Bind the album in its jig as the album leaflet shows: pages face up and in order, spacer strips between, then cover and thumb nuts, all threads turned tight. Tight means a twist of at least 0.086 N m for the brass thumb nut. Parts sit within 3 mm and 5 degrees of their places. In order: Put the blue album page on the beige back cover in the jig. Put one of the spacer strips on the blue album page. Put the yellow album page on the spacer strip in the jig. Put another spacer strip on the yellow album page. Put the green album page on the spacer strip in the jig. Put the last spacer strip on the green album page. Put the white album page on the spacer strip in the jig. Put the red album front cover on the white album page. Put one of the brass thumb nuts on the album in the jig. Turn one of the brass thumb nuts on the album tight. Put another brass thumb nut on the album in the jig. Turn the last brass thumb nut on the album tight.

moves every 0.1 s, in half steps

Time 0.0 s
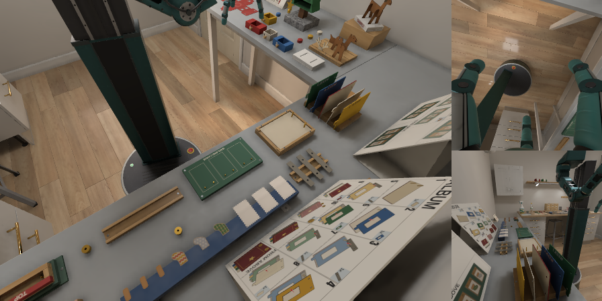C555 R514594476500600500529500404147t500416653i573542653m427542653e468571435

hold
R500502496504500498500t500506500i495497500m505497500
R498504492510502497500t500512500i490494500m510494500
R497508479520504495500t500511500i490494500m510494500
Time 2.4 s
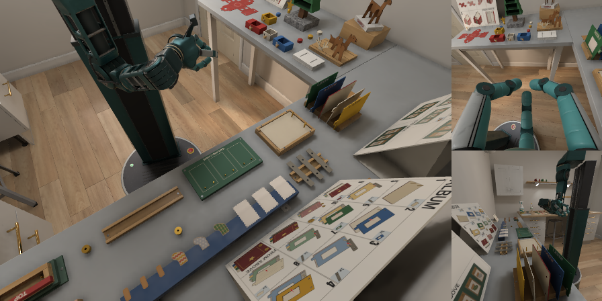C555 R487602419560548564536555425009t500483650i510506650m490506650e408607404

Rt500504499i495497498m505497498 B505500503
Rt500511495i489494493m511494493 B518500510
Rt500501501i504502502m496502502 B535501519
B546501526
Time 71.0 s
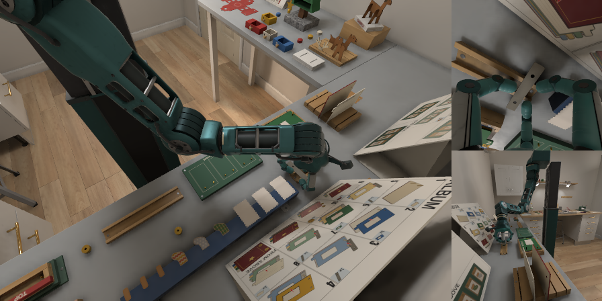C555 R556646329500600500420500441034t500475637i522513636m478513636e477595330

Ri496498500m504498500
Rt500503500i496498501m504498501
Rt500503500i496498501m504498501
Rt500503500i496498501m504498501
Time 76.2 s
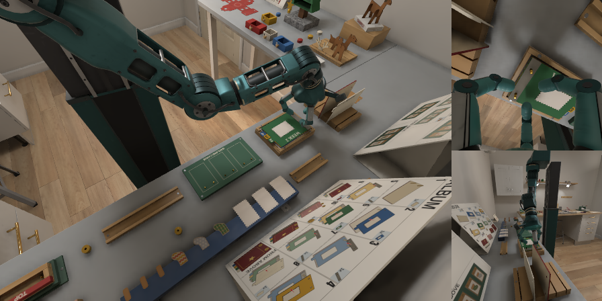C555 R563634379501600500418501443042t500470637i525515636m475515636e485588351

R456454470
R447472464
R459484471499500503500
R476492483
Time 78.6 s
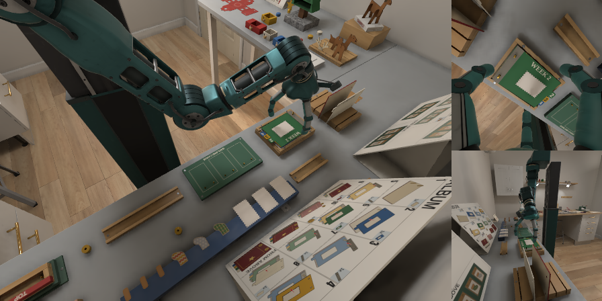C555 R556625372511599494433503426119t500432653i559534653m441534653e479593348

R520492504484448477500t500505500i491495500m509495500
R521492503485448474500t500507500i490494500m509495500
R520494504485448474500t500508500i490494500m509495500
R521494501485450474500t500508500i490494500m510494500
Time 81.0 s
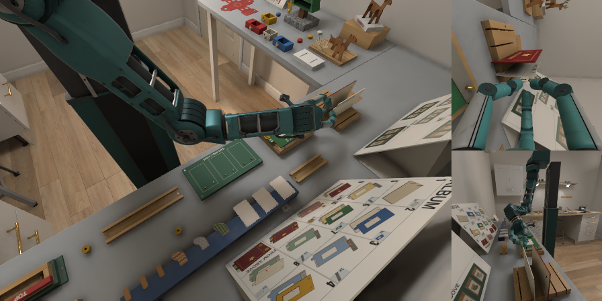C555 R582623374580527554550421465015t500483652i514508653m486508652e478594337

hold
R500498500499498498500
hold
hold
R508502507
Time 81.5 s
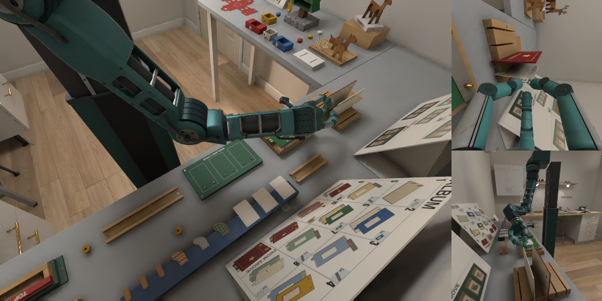C555 R582623375579526556549419468016t500483652i514508653m486508652e479594337

R516506514
R523508520
R528510520
R528508520
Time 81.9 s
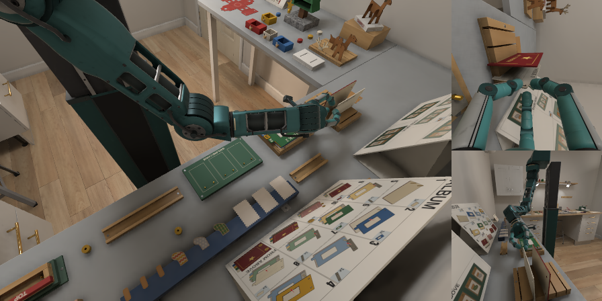C555 R586624378579526556549419468016t500483652i514508653m486508652e484591338

R525508519
R520506514
R516504510
R507502505
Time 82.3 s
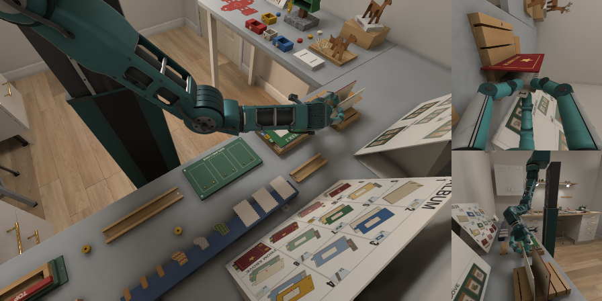C555 R591626381579526556549419468016t500483652i514508653m486508652e489587340

hold
hold
Rt500503500i497498500m502499500
Rt500505500i495497500m504498500
Rt500505500
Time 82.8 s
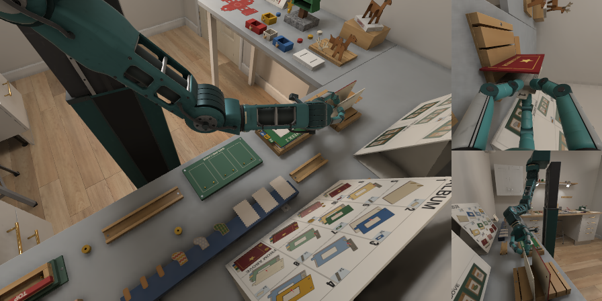C555 R591626381579526556549419468012t500486653i512507653m487507652e489587340

Rt500505500i495497500m504498500
Rt500505500i495497500m504497500
R500500500t500505500i495497500m504497500
Rm500500499
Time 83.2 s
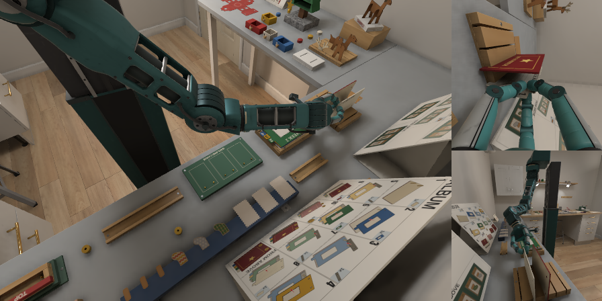C555 R591626381579526556549419468003t500491653i508504654m490506654e489587340

Rt500511493i484491489m516491490
Rt500522485i471483475m529483476
Rt500529476i463479461m537479464
Rt500528478i465480463m536479465
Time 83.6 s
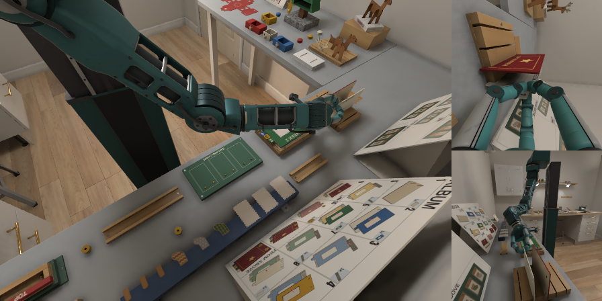C555 R591626381579526556549419468000t500494651i505503652m492505651e489587340

R496492497i464479463m536479466
R490484494
R483474488
R480462486
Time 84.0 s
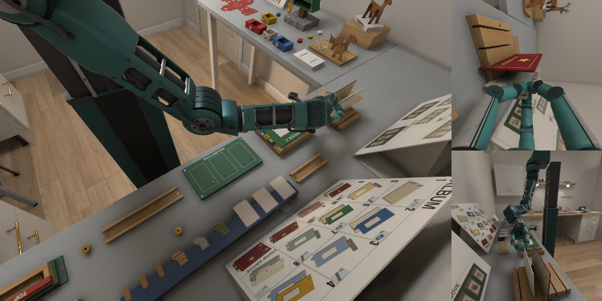C555 R590624381579526556549419468000t500494651i505503652m492505651e487589339

R476438483
R475414481i465480464
R471398478
R468400476504502503500
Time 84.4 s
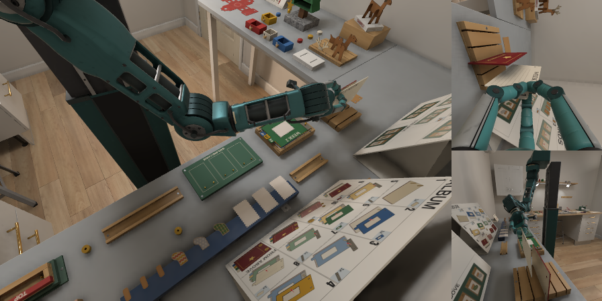C555 R584607376579526556549419468000t500494651i505503652m492505651e483592338

R456446457516510519500
R445494438528518538500
R439526430534520546500
R438534433537518548500
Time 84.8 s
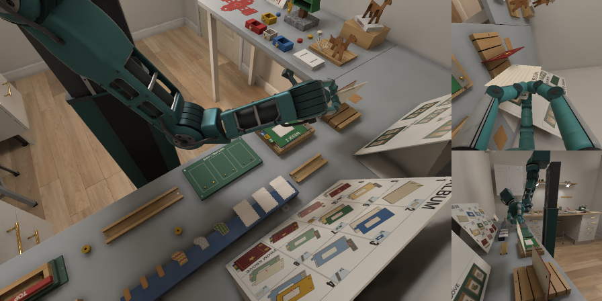C555 R573602365578535552561438451000t500494651i505503652m492505651e478595333

R439532439540514545500
R440524447545512542500
R446524462548510539500
R452526479553506534500
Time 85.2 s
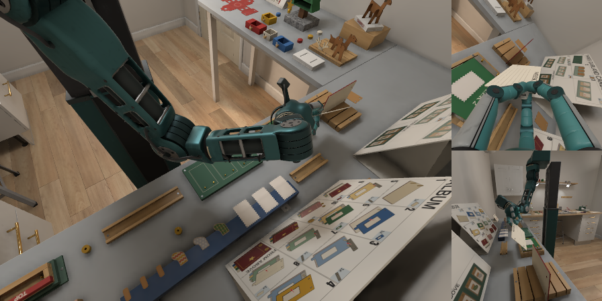C555 R562607355572541556568472433000t500494651i505503652m492505651e470598327

R454526493555504531500
R456526502554502529500
R458530505554502529500
R458538505551504531500
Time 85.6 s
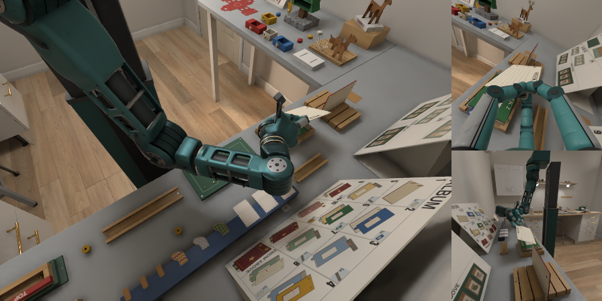C555 R551613354564531570567520429000t500494651i505503652m492505651e464600325

R462546503543506532500
R466550503533508531500
R474544502520506523500
R483532502511504517500
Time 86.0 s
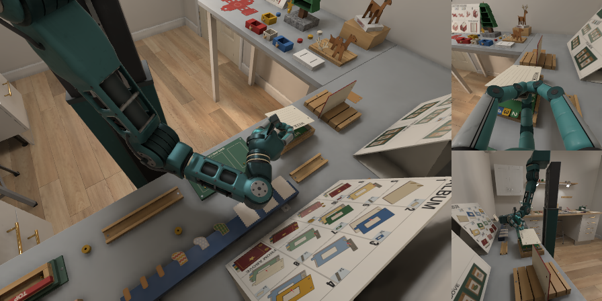C555 R545622355562526574557549435000t500494651i505503652m492505651e459602326

R491516500504502509500
hold
hold
hold
R504504504499502498500
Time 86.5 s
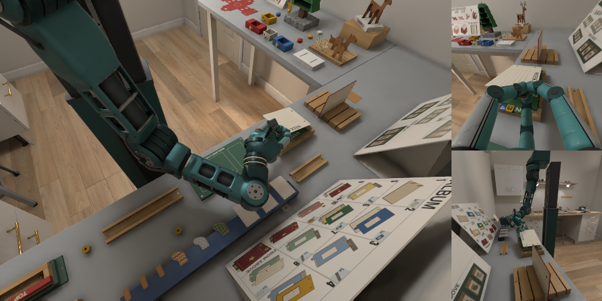C555 R543625355562527574554554436000t500494651i505503652m492505651e458603326

R508508507
R507510505501502497500
R503512501
R500514500
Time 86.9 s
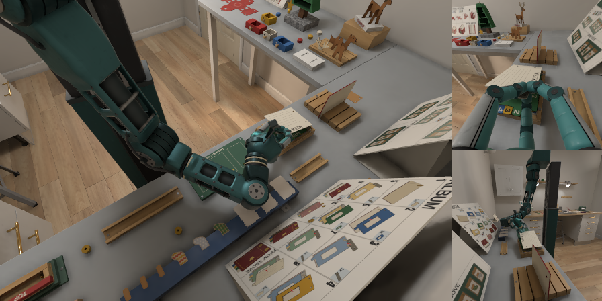C555 R544627356563525573554554435000t500494651i505503652m492505651e459602327

R500514500
hold
hold
R500500500
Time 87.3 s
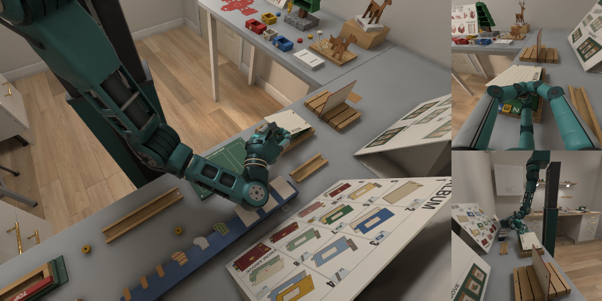C555 R544629356563525573554554435000t500494651i505503652m492505651e460602326

hold
Rt500522486i471483475m529483477
R500500500499500503500t500508496i489494493m511494494
R500502500496500504500t500499500i501500500m499500500
R500502500495500507500
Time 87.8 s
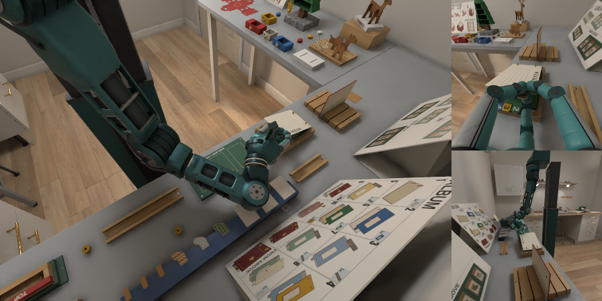C555 R544629356563528573553553434001t500492652i507504653m490506652e459602326

R500502500496500506500t500499499i501501499m499500499
R501504502496500506500t500498499i501501499m499500499
R500504500495500507500t500495500i505503500m496502500
R500502500493500508500t500493501i508505500m494504500
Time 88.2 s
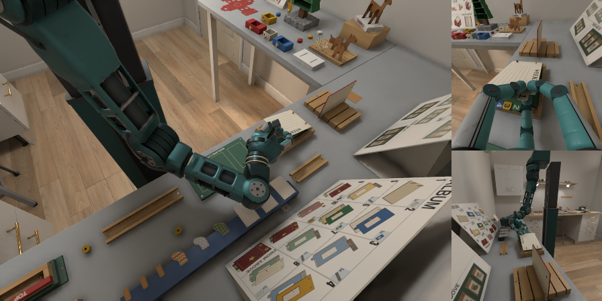C555 R544630356561534572550554432008t500488651i510506652m487507652e459602327

R496502497494500510500t500493501
R489502492491500513500
R480500486488500517500
R472496480486502518500
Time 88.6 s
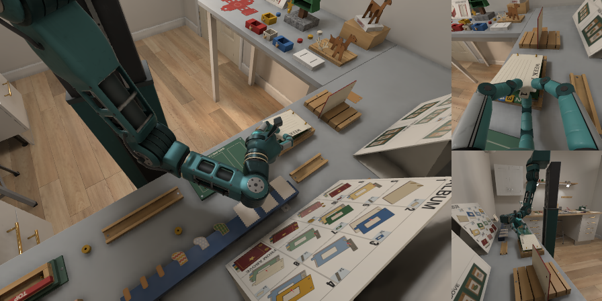C555 R541630354557545569544554428020t500483652i516509652m483510652e457603327

R470492479486500516500
R491476495480492496500
R520458514475484472500m501500500
R541454533472480456500m502499500
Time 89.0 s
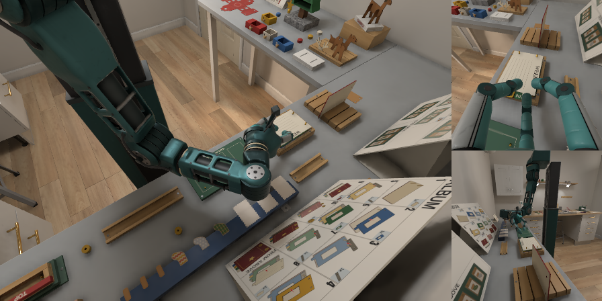C555 R541625354557551565553538424020t500483652i516509652m483510652e456603328

R550462542468478449500
R553476548463480447500
R557484548461484448500
R557494548461486448500
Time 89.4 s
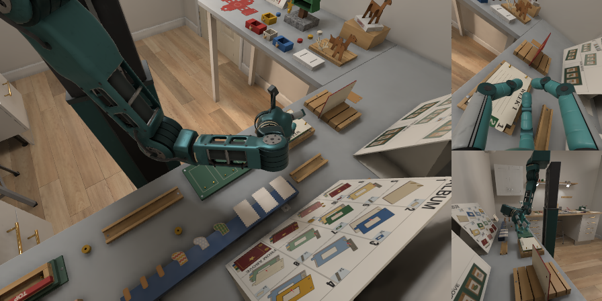C555 R551620363565545561568500427019t500483652i516509652m484509652e462602330

R557498548461486448500
R554504547460486451500
R556506546457486450500
R553508545458486451500
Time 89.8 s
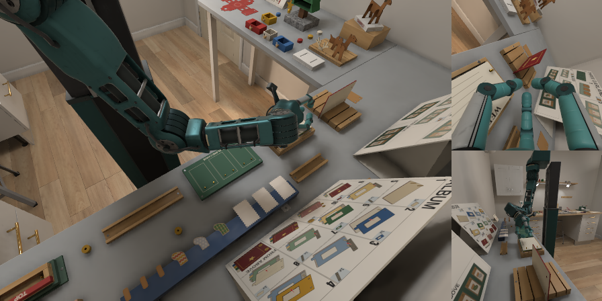C555 R565621373575535556565450444019t500483652i516509652m484509652e467600334

R551508544456486452500
R545508538461488457500
R538508532466488463500
R527504523473492473500
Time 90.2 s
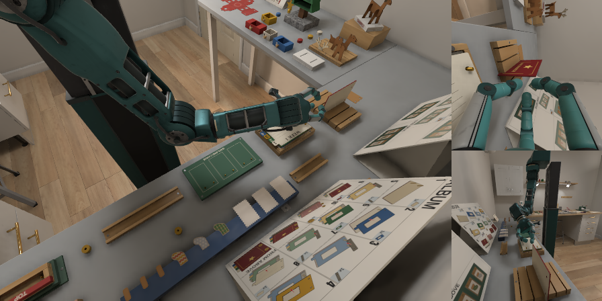C555 R574622381579527555550420467019t500483652i516509652m484509652e472598339

R516502514483494484500
R508502507492498493500
R503500501
hold
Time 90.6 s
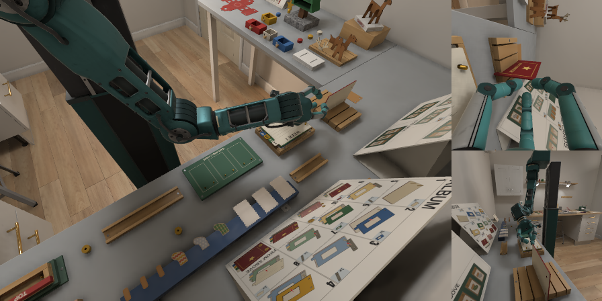C555 R576622383580526554546416472019t500483652i516509652m484509652e473597340

hold
R506502504
R514506511
R522508518
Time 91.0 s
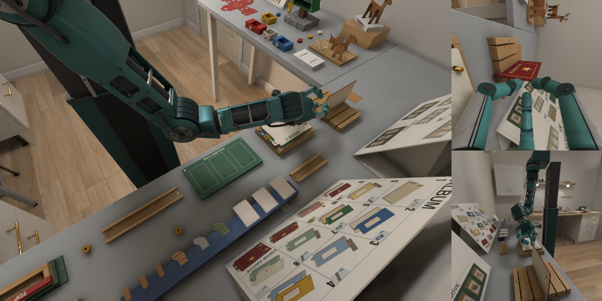C555 R578623384580526554546416472019t500483652i516509652m484509652e474597341

R527510523
R529508522
R527508518
R522506514
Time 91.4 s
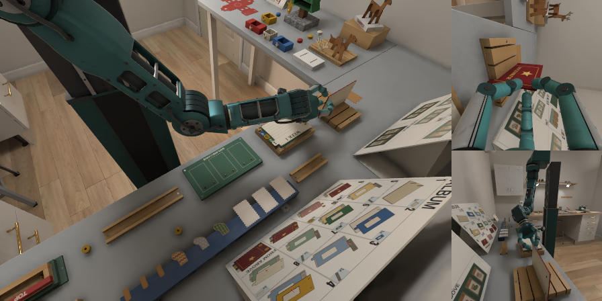C555 R583624388580526554546416472019t500483652i516509652m484509652e480593343

R516504510
R507502505
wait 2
Rt500502500i498499500m501499500
Rt500504500i496498500m503498500
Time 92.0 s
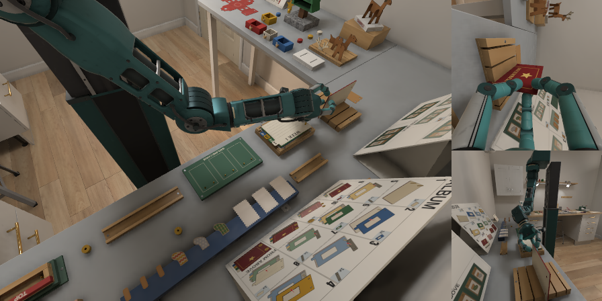C555 R585625389580526554546416472018t500483652i515509652m485509652e482592344

hold
Rt500504500i496498500m503498500
Rt500504500i496498500m504498500
Ri496498500
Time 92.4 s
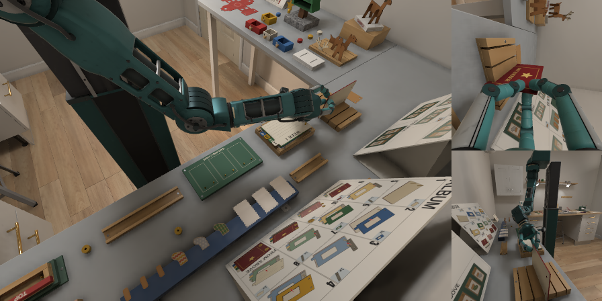C555 R585625389580526554547416472008t500488652i511506652m488507652e482592344

Rt500504500i496498500m504498500
Rt500504500i496497500m499500500
Rt500499500i495497500
Rt500504498i493496496m508495496
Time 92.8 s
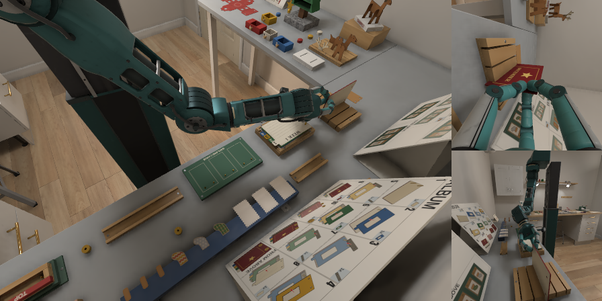C555 R585625389580526554547416472004t500491653i507504653m488507653e482592344

Rt500516490i479488484m523486485
Rt500527482i468482470m535480471
Rt500529479i466480465m537479466
R494492496
